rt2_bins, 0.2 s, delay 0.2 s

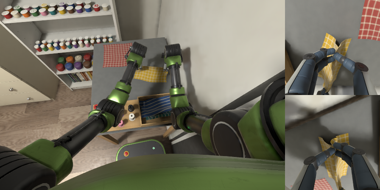R 621 -279 86, 0 0 -100, -95 30 0, 0, tips 0 -1 143, 12 10 145, -12 11 146. L 655 -92 94, 0 0 -100, 99 -12 0, 0, tips 0 11 141, 12 -2 142, -12 1 144. Base. Camera 96 -13 808, 43 -8 -90, -18 -98 0

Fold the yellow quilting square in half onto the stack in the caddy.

0 121 127 138 126 126 126 255 128 128 128 128 128 128 128 128 128 116 127 137 128 126 132 255 128 128 128 128 128 128 128 128 128 128 128 128
